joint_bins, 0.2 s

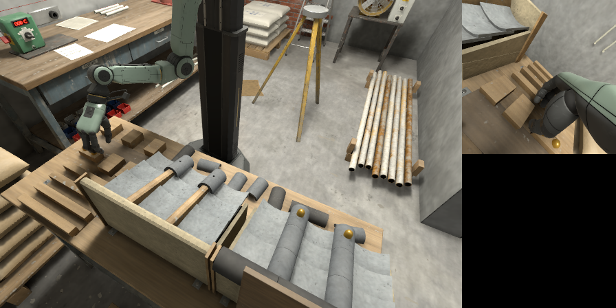R joints 14 6 101 18 -74 -32, 603 -46 107, 3 -2 -100, 95 30 2, 39, tips 19 27 148, 31 85 150, 8 85 150, -13 48 80. Torso joints 715. Base. Camera 905 739 788, -59 -37 -72, -56 83 3

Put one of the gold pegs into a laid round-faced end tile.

140 136 110 123 138 139 88 128 128 128 128 128 128 128 128 128 128 128 128 128 128 128 128
